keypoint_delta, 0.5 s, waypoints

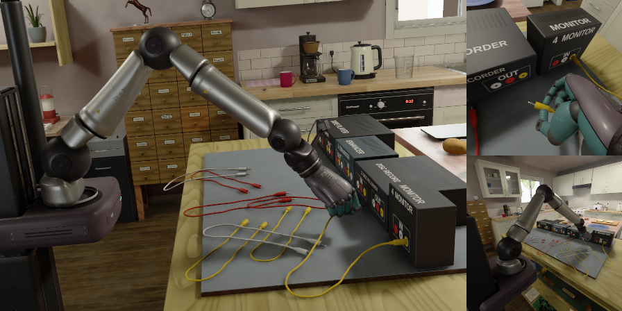R 223 487 1130, 20 90 39, 68 16 -71, 0, tips 18 35 105, 19 56 107, 6 45 62, -10 43 56, -22 42 51. Base. Camera 547, -2 28 96, 100 8 0

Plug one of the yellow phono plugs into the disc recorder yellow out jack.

R502499504529495498512497498t501505498i501495497m500500501r500500500l501499501 B500500500
